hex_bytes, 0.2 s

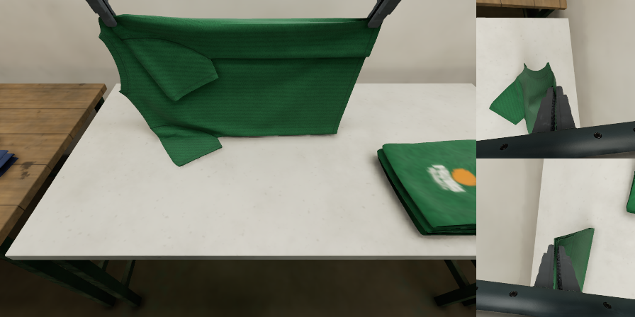R 322 192 612, 0 87 49, 0 49 -87, 7. L -303 191 614, 0 87 50, 0 -50 87, 4. Base. Head 0 48. Camera 559, 0 75 67, 100 0 0

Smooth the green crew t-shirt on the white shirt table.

7FC79D9187F77FF801F3D80086091680B7FF801FFF800800800800800
